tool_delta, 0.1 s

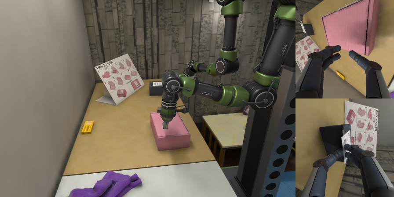R 131 563 1441, -97 26 3, -26 -97 0, 0, tips 0 -10 146, 12 6 148, -12 6 148. L 60 489 790, -6 76 64, -9 64 -77, 19, tips 0 19 146, 12 -18 147, -12 -18 146. Base. Camera 643, -2 43 90, 100 4 0

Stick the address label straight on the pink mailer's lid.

R500500501500500500501t500506497i500494497m500494497 L500500500500500500501t500500500i500499500m500499500 B500500500
